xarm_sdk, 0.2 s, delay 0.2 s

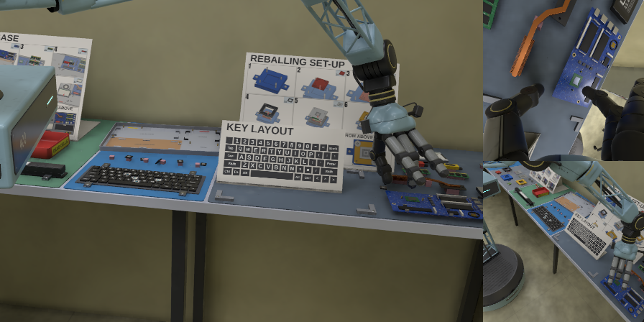R 912 336 50, 25 -27 -93, 13 -94 31, 72, tips 0 -49 176, 30 124 157, 0 46 178, -30 125 157. Camera 330 -729 501, 18 92 -35, 98 -17 6
arm.set_servo_cartesian([912.0, 335.7, 49.7, 161.5, -11.5, 11.7])
arm.set_gripper_position(403)
arm.move_thumb(0.0, -49.0, 176.0)
arm.move_index(30.3, 124.5, 157.2)
arm.move_middle(0.0, 46.5, 177.9)
arm.move_ring(-30.3, 124.5, 157.2)

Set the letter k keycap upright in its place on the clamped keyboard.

arm.set_servo_cartesian([912.1, 336.2, 44.7, 161.5, -11.6, 11.7])
arm.move_thumb(0.0, -49.4, 176.1)
arm.move_index(30.3, 124.7, 157.2)
arm.move_middle(0.0, 46.8, 177.9)
arm.move_ring(-30.3, 124.8, 157.2)
